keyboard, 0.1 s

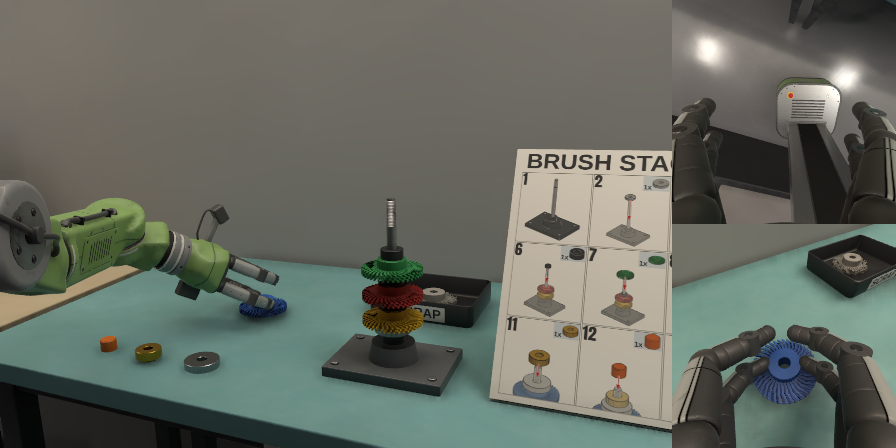R -123 319 946, 72 50 47, 55 0 -84, 10, tips 18 -15 144, 18 11 143, -18 22 146, -18 -22 146. L -664 194 652, 0 100 0, 99 0 -11, 126, tips 18 74 147, 18 -74 147, -18 -74 147, -18 74 147. Base. Camera 360, -1 23 97, 100 4 0

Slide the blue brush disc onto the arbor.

R> d5 r16 s5 e1
